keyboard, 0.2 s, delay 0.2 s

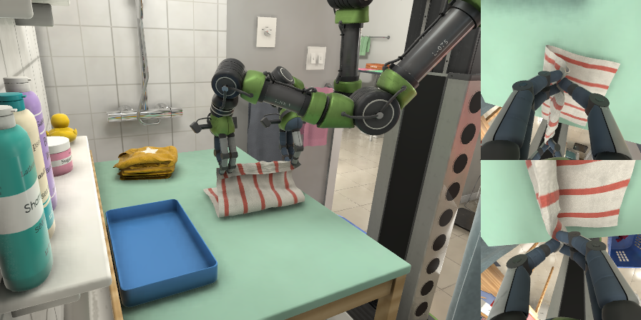R 157 325 904, 10 97 -20, -30 22 93, 0, tips 0 -10 144, 12 1 145, -12 3 145. L -32 324 828, 9 98 -20, -42 22 88, 0, tips 0 5 145, 12 -6 146, -12 -6 146. Base. Camera 1238, 1 34 94, 100 -3 0

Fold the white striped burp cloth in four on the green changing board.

R> a5 f13 w11 k2 l1 L> a6 f14 w11 k1
